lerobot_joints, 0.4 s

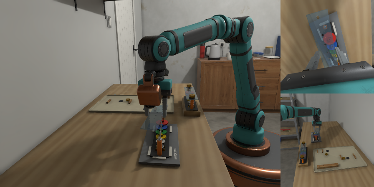R joints -32 21 79 0 80 -35, 749 421 900, -1 -1 -100, -92 40 0, 52. Camera 871 1058 1160, -10 -96 -27, -99 12 -5
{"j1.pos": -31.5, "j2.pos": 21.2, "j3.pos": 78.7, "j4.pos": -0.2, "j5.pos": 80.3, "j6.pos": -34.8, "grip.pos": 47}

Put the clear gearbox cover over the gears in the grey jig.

{"j1.pos": -33.8, "j2.pos": 21.9, "j3.pos": 78.5, "j4.pos": 0.1, "j5.pos": 79.4, "j6.pos": -40.1, "grip.pos": 38}
